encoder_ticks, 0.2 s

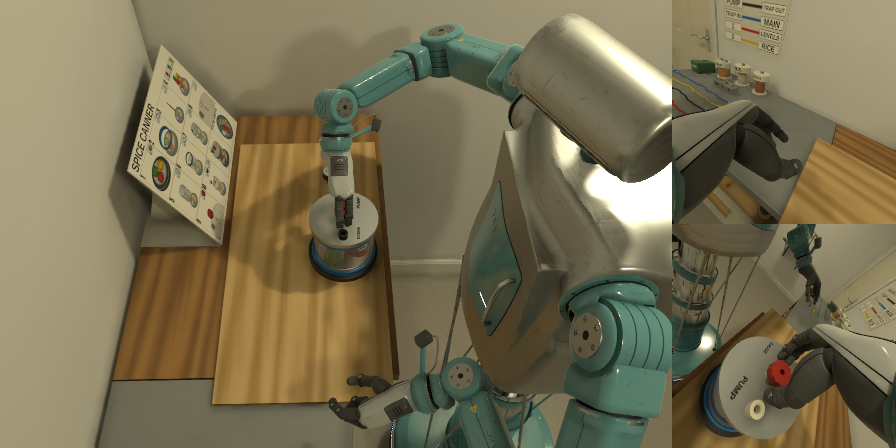R joints 43 62 -52 109 98 -67 -58, 372 -236 167, 1 0 -100, -1 100 0, 49, tips 15 15 124, 24 79 125, 7 79 125. L joints 21 51 -76 134 -33 -80 155, 376 161 150, 62 -53 -57, -64 -76 0, 20, tips 15 -23 124, 15 -71 125, 7 -43 74. Torso joints 437. Base. Camera 385 593 1180, 0 -62 -79, -100 1 -1
2533,2756,1460,3289,3161,1287,1390,49,15,15,124,24,79,125,7,79,125,2289,2631,1186,3569,1669,1134,3817,20,15,-23,124,15,-71,125,7,-43,74,437,0,0,2048

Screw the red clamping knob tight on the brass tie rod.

2603,2662,1435,3177,3215,1085,1133,48,15,16,124,24,77,125,6,77,125,2289,2632,1186,3569,1669,1135,3818,20,15,-23,124,15,-71,125,7,-43,74,437,0,0,2048
